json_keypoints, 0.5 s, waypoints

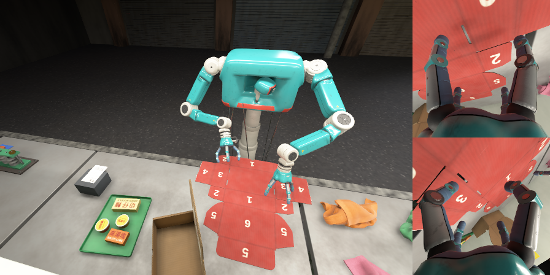R 381 -115 867, 66 25 -71, 73 3 69, 100, tips 0 -57 123, 57 0 123, 0 57 123, -57 0 123. L 523 158 844, 28 3 -96, -43 90 -10, 126, tips 0 73 123, 73 0 123, 0 -73 123, -73 0 123. Base. Camera 1132 -61 1619, -76 -18 -62, -23 97 -1
{"right": {"points": [302.1, -144.7, 951.7, 337.9, -116.3, 825.6, 424.9, -113.0, 908.0], "thumb": [0.0, -56.6, 123.3], "index": [57.3, 0.0, 122.8], "middle": [0.0, 56.6, 123.2], "ring": [-56.6, 0.0, 123.2]}, "left": {"points": [489.7, 154.5, 959.3, 492.1, 223.7, 837.1, 554.6, 92.4, 851.3], "thumb": [0.0, 72.8, 123.1], "index": [73.2, 0.0, 123.2], "middle": [0.0, -72.8, 123.1], "ring": [-72.8, 0.0, 123.1]}, "base": [0.0, 0.0, 0.000]}

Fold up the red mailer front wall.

{"right": {"points": [206.8, -120.8, 939.8, 252.0, -30.1, 851.9, 327.7, -118.6, 881.7], "thumb": [0.0, -56.4, 123.0], "index": [57.8, 0.0, 122.6], "middle": [0.0, 56.3, 123.0], "ring": [-56.3, 0.0, 123.0]}, "left": {"points": [499.4, 100.8, 939.2, 450.9, 154.9, 819.0, 550.3, 47.9, 819.4], "thumb": [0.0, 72.7, 123.1], "index": [72.9, 0.0, 123.3]}, "base": [0.1, 0.0, 0.000]}
